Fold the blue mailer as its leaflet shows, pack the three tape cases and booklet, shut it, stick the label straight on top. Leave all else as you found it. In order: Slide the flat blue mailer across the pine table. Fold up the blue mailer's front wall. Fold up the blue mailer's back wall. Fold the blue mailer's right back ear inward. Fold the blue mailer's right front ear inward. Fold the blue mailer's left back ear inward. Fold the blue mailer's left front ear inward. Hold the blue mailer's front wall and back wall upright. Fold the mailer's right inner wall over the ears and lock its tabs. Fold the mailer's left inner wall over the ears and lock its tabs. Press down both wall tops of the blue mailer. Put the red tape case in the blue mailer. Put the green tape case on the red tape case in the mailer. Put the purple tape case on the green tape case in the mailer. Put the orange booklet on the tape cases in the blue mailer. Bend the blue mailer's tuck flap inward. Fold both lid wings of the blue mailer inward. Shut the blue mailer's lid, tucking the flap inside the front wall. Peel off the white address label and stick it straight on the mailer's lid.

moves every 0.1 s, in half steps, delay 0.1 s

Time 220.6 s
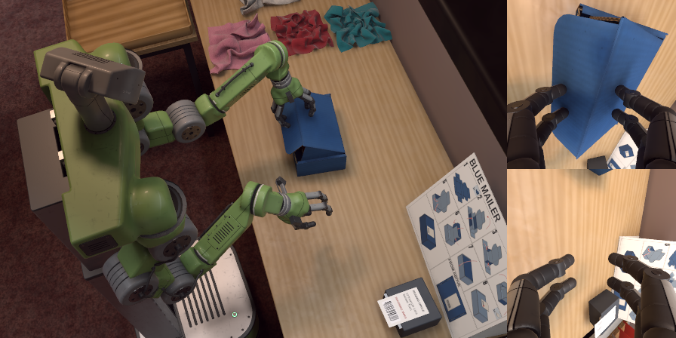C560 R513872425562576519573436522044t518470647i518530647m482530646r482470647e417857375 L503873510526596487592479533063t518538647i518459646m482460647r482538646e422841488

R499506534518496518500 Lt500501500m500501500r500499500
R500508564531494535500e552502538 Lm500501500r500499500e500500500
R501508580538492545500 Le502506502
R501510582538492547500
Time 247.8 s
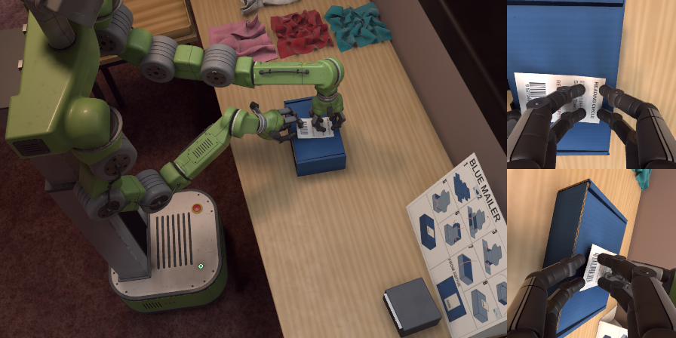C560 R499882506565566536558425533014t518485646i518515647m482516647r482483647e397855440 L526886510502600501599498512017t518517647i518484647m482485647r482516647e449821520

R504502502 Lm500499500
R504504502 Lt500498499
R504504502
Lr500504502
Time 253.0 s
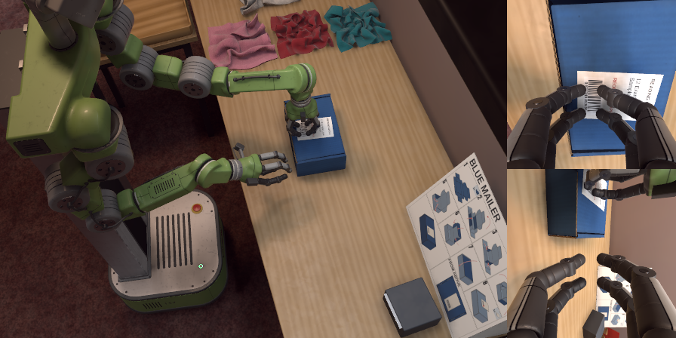C560 R490875464584547526545412513014t518485646i518515647m482515647r482484647e364854425 L507887507502600500600498507014t518515646i518485646m482485646r482515646e430833521

hold
hold
Rt500494500i500506500m500506500r500495500 L498478504t500508501i500493501m500494501r500508501
Rt500489500i500511500m500511500r500489500 L497450510t500516501i500486501m500488501r500516501
Rt500484500i500516500m500516500r500484500 L499436530502500496500t500518500i500483500m500483500r500518500
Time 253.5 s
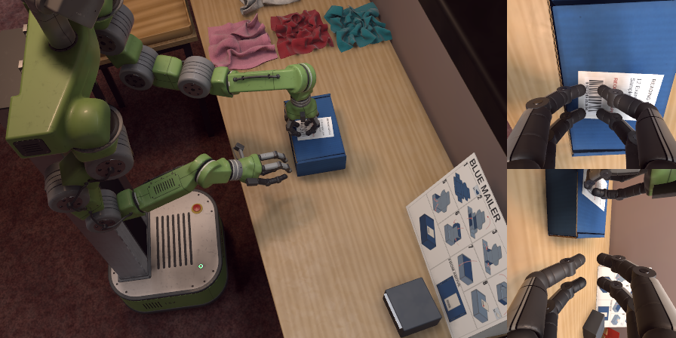C560 R491875464584547526545412514019t518482646i518517647m482517647r482482647e364854425 L507883507502600500600498507022t518519647i518482647m482482647r482518647e431831521

Rt500487500i500514500m500514500r500486500 L495444557501498492500t500511500r500512500
Ri500509500 L493454583501498488500e481508534
Re502504500 L493460605501498486500e480516540
L494462613503496486500
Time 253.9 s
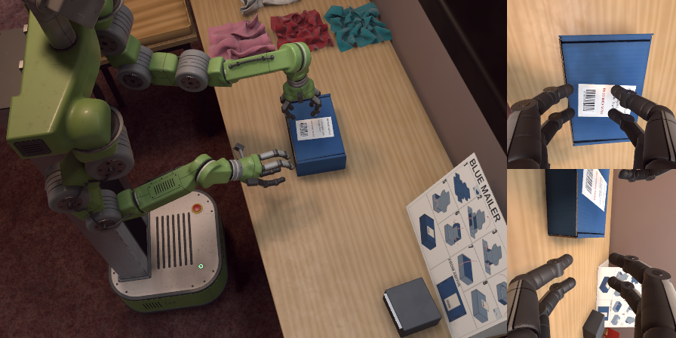C560 R490875464584547526545412513048t518467647i518532647m482532647r482468647e364855425 L507873518508600501599492508050t518533647i518468646m482468647r482532647e427831526

L496460615503496484500
L496464613503496484500
L495464605503496486500
L496478565501498492500
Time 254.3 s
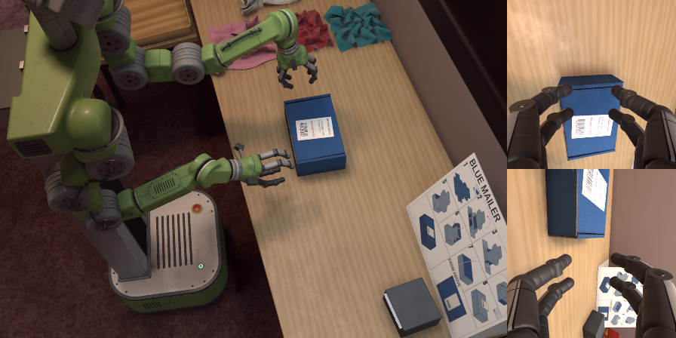C560 R491875464584547526545412514050t518467647i518533647m482533647r482467647e364855425 L507865543520598502597480511051t518533647i518467646m482467646r482533647e423833535

hold
L498498500
hold
hold
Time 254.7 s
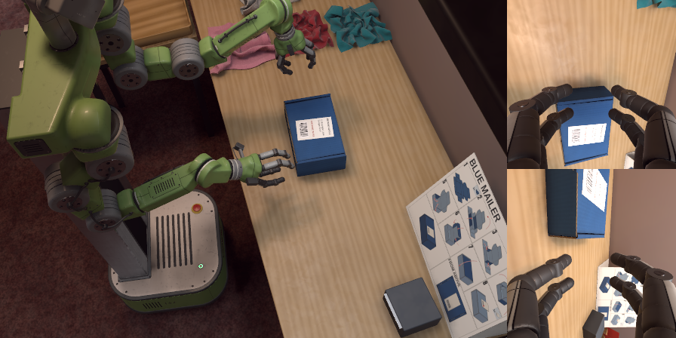C560 R491875464584547526545412514050t518467647i518533647m482533647r482467647e364855425 L506862552524597502596476511051t518533647i518467646m482467646r482533647e422833538

hold
hold
R498498498
hold
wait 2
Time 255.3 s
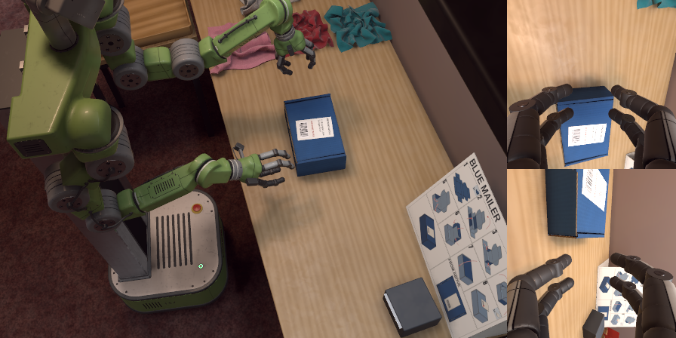C560 R490875464584547525545412514050t518467647i518533647m482533647r482467647e364855425 L506862551524597503596476511051t518533647i518467646m482467646r482533647e422833538

hold
hold
hold
hold
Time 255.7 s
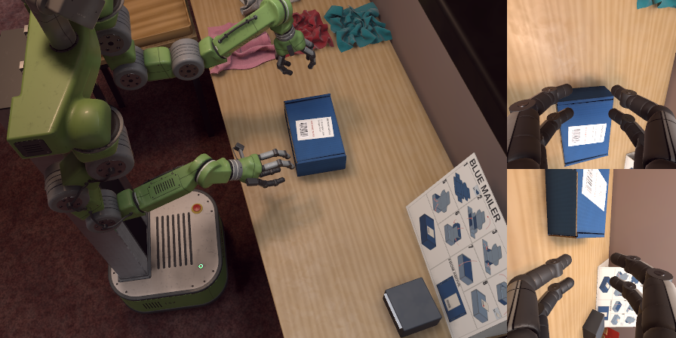C560 R490875464584547525545412514050t518467647i518533647m482533647r482467647e364855425 L506862551524597503596476511051t518533647i518467646m482467646r482533647e422833538

hold
hold
hold
hold
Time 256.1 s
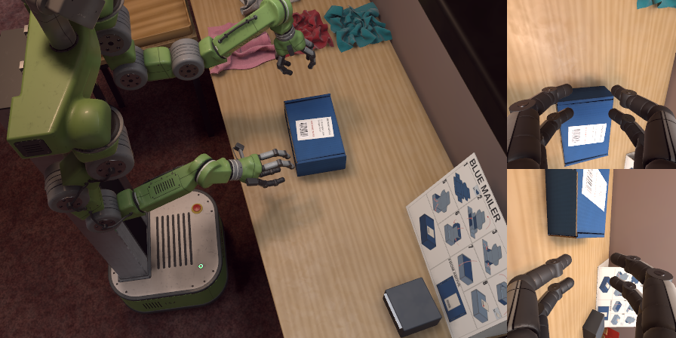C560 R490875464584547525545412514050t518467647i518533647m482533647r482467647e364855425 L506862551524597503596476511051t518533647i518467646m482467646r482533647e422833538

done
